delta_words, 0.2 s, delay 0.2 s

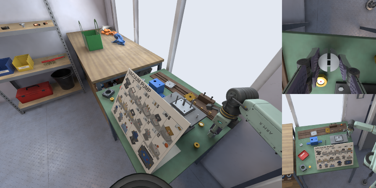R 367 538 311, 0 100 0, -81 0 -59, 34. Base. Head 0 42. Camera 584, 0 67 74, 100 0 0

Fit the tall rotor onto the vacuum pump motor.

R right 1 up 45 away 3 tipaway 0 close 34 B500500500
